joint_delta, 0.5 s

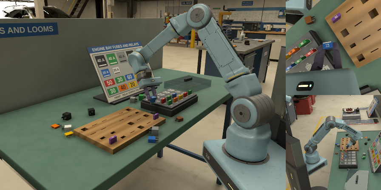R joints 68 36 30 100 -25 94 5, 378 -266 86, -18 57 -80, 95 30 0, 22. Torso joints 482. Base. Camera 576 676 429, -16 -93 -33, -99 17 0

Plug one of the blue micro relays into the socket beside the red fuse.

R491606499365193840166490 B500500500
